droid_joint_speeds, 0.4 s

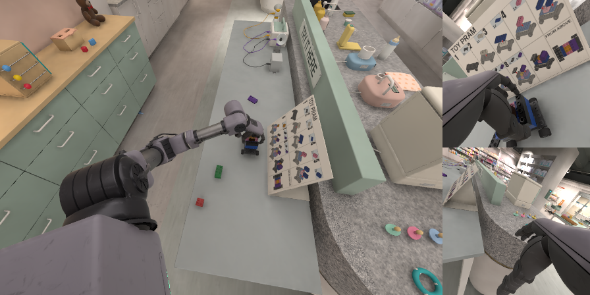R joints -33 81 136 32 -29 52, 411 -302 191, 11 24 -96, 94 30 18, 96, tips 15 -12 123, 26 105 124, 5 106 125, -16 106 122, -40 102 103. L joints 6 42 104 49 -69 -9, 504 440 103, 0 1 -100, -95 32 0, 45, tips 14 -5 124, 24 -86 126, 5 -44 63, -12 -43 56, -28 -40 51. Torso joints 520. Base. Head 68 57. Camera 186 65 770, 20 50 -84, 93 -37 0

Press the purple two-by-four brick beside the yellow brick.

[-0.01, 0.01, 0.00, -0.02, 0.01, 0.02, 0.00, 0.000, 0.000, 0.000, 0.000, 0.000, 0.000, 0.000, 0.000, 0.000, 0.000, 0.000, 0.000, 0.000, 0.000, 0.000, -0.20, 0.61, 0.04, 0.56, 0.29, 0.06, 0.50, 0.002, -0.003, 0.000, 0.000, 0.000, 0.000, 0.000, 0.001, 0.014, 0.001, 0.002, 0.013, 0.002, 0.002, 0.014, 0.000, 0.000, 0.000, 0.000, 0.00, 0.00]
